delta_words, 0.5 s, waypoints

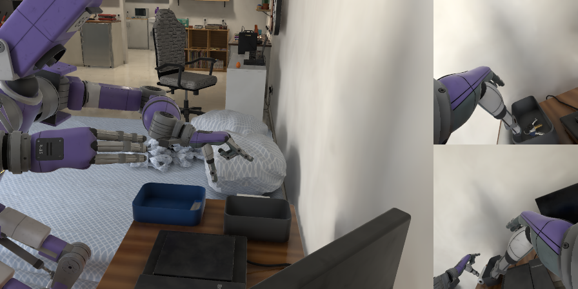R -175 239 598, 49 37 79, 87 -29 -41, 96, tips 15 -12 123, 21 106 124, 4 106 125, -13 107 122. L 56 409 887, 57 80 -19, -82 58 0, 70, tips 15 13 123, 15 -101 125, 6 -43 74, -10 -40 66. Camera 590, 1 36 93, 100 -3 0

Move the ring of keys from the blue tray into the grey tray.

R right 0 L left 7 up 1 away 2 tipnear 1 tipright 2 open 1t500499500i501496499m500500500r500500499
